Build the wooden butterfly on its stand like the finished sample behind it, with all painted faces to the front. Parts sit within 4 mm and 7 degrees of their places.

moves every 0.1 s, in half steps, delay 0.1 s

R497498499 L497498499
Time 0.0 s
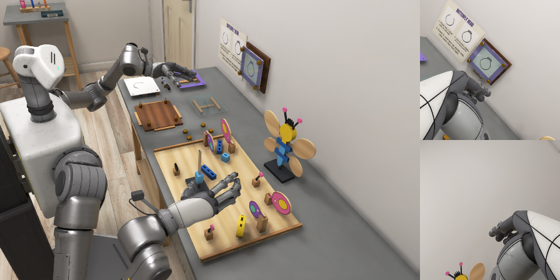C538 R509649400536514592587460472104t509490633i525612635m507613635r489613631e424718326 L483657558585529455457488411104t509510633i525388635m506387635r489387631e372700584

R497496499 L497496499
R498490501e502492499 L498490501e500492500
R498480501e501482502 L498480501e499482498
R496472500e501474502 L497472499e499474498
R496466500e500468500 L497466499e500468500
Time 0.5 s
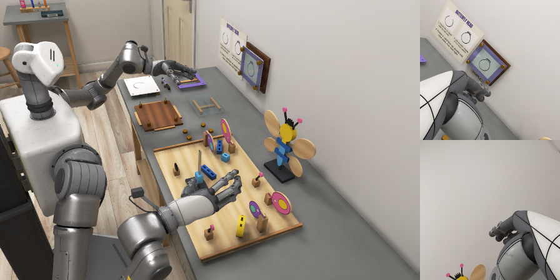C538 R509646400536514592587461472104t509490633i525612635m507613635r489613631e425716326 L483654558585529455457488411104t509510633i525388635m506387635r489387631e372698584

R497458499e503458497 L498458501e501460502
R498450501e509452494 L498450501e503454503
R498448501e509452494 L497450499e503454503
R497452499e506454498 L497454499e503456501
R497458499e500460500 L497458499e500460500
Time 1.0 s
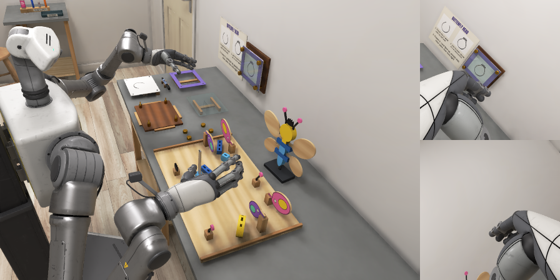C538 R509633400536515592587461472104t509490633i525612635m507613635r489613631e426704325 L483642558585529455457488411104t509510633i525388635m506387635r489387631e373686584

R497460499e500460500 L497458499e500460500
R497460499e501462502 L497460499e499462498
R497458499e501462502 L498460501e499462498
R498458501e502458499 L498458501e500460500
R498460501e500460500 L496458500e500460500
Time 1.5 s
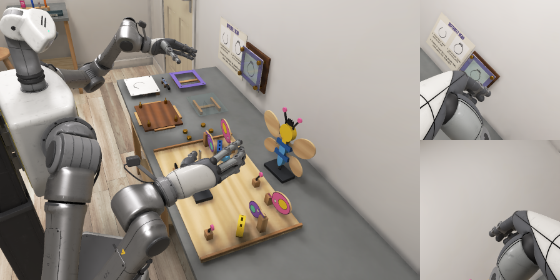C538 R509622400536514592587461472104t509490633i525612635m507613635r489613631e426693325 L483631558585529455457488411104t509510633i525388635m506387635r489387631e373675584

R497458499e502460499 L496456500e500460500
R497458499e502460499 L497458499e500462500
R497460499e501462502 L498460501e499462498
R496458500e501460502 L498458501e500460500
R496458500e500460500 L497460499e500460500
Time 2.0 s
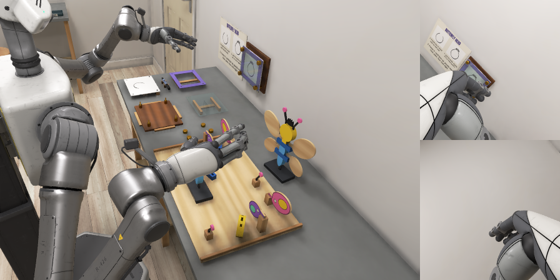C538 R509611400536515592587461472104t509490633i525612635m507613635r489613631e426681325 L483619558585529455457488411104t509510633i525388635m506387635r489387631e373664584

R497458499e504458499 L497458499e500460500
R497458499e503460501 L497458499e500462500
R498458501e501460502 L497458499e499462498
R498456501e502456499 L497456499e500458500
R496456500e502458499 L496456501e500458500
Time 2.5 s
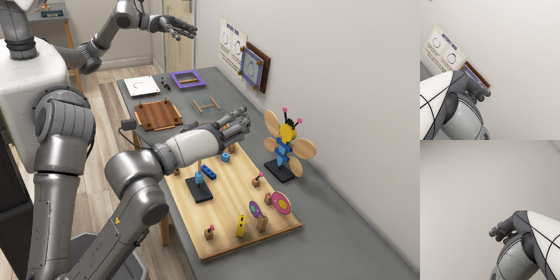C538 R509600400536514592587461472104t509490633i525612635m507613635r489613631e426670325 L483608557585529455457488411104t509510633i525388635m506387635r489387631e373652584

R496458500e501462502 L496460501e500462500
R497460499e501462502 L497460499e499462498
R497458499e502458499 L497456499e500458500
R497458499e502458499 L497456499e500460500
R497456499e502458499 L497458499e500460500
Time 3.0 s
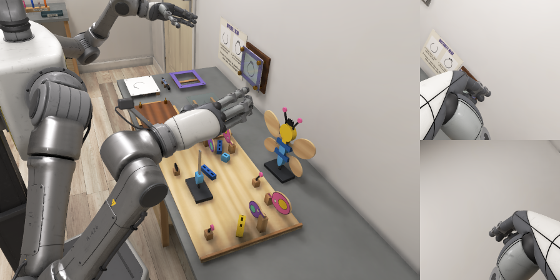C538 R509588400536515592587461472104t509490633i525612635m507613635r489613631e426659325 L483597558585529455457488411104t509510633i525388635m506387635r489387631e373641584

R497460499e501462502 L497460499e499462498
R496466501e496468506 L498466501e497466497
R496476501e492476507 L496476501e494476496
R497484499e497484503 L496484500e497486497
R497492499 Le500494500
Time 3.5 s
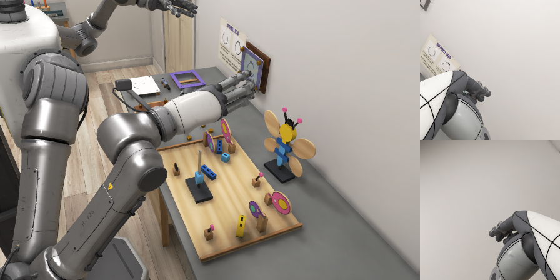C538 R509580400536514592587460472104t509490633i525612635m507613635r489613631e424649326 L483588558584529455457488411104t509510633i525388635m506387635r489387631e372631584

hold
hold
B499497495
B495488482
B490476464
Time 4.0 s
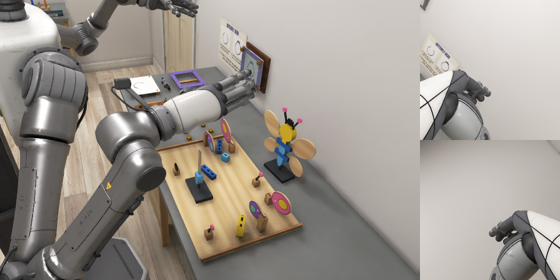C538 R509579398538515592587460471104t509490633i525612635m507613635r489613631e424649325 L484588556584529454456488411104t509510633i525388635m506387635r489387631e373630583

B485466450
B483462443
B483462444
B486468452
B491478466
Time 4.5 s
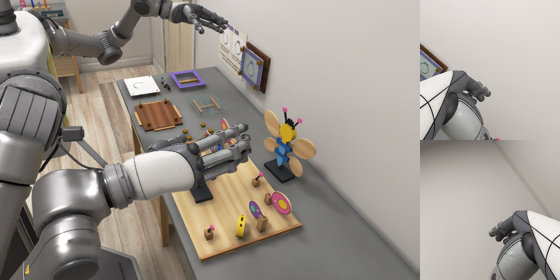C538 R502580351554514583580461454104t509490633i525612635m507613635r489613631e406649300 L509588510574530439439489421104t509510633i525388635m506387635r489387631e402630563

B496490484
hold
hold
hold
hold
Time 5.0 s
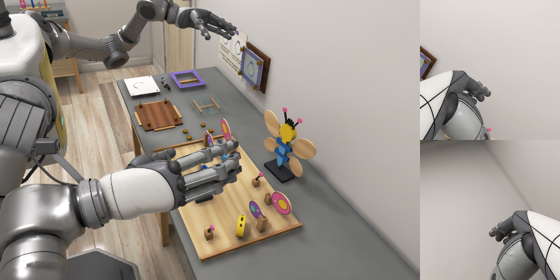C538 R499579345558515580578460451104t509490633i525612635m507613635r489613631e399648292 L513588504571529436436488424104t509510633i525388635m506387635r489387631e411631555

hold
hold
hold
hold
L496500501
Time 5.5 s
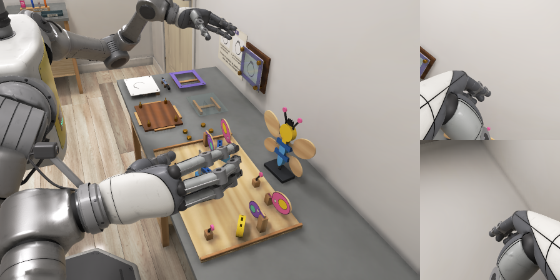C538 R499579343558514580578461451104t509490633i525612635m507613635r489613631e399649292 L513588502571529436436488424104t509510633i525388635m506387635r489387631e412630555

L493500494494502500500
L492506484486504501500e494504500
L485512474476508505500e485502506
L480518465465510509500e481504505
L473520459451512513500e474510504
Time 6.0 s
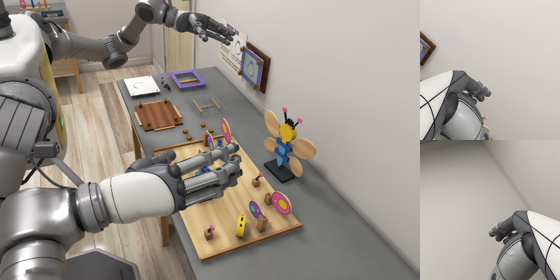C538 R499579343558514580578461451104t509490633i525612635m507613635r489613631e399649292 L511590497567522429434476429104t509510633i525388635m506387635r489387631e410631555

L466524453438514518500e468512506
L459526450428516524500e462512506
L454524449418514532500e457512506
L450522455407512541500e452514504
L449522462396510552500e446512506
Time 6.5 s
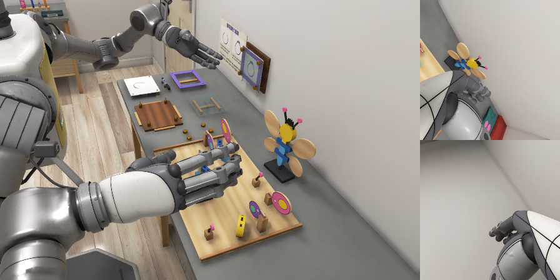C538 R499579343558514580578461451104t509490633i525612635m507613635r489613631e399648292 L500595484558484420440425471104t509510633i525388635m506387635r489387631e401634556

L450520472389506563500e445510507
L456520485383502574500e442508506
L462526496378500583500e439508503
L469532508375496592500e438508501
L478542521372492600500e437508499
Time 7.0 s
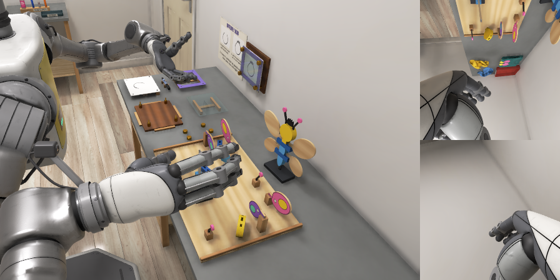C538 R499579343558514580578461451104t509490633i525612635m507613635r489613631e399648292 L490601480581459458498426567104t509510633i525388635m506387635r489387631e385637558

L484554530371488604500e437506499
L489566537372484606500e437504497
L490580540373480608500
L488592541375474607500
L484602541382470605500
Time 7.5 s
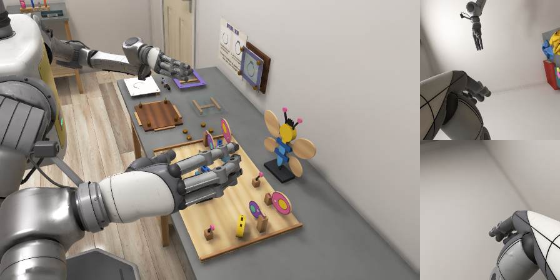C538 R499579343558514580578461451104t509490633i525612635m507613635r489613631e399648292 L487622491595528485500547588104t509510633i525388635m506387635r489387631e368637558

L479610540389466600500
L472614539395462593500
L466616535405460587500
L460612529416460581500e458486497
L456604524428460574500e463484499
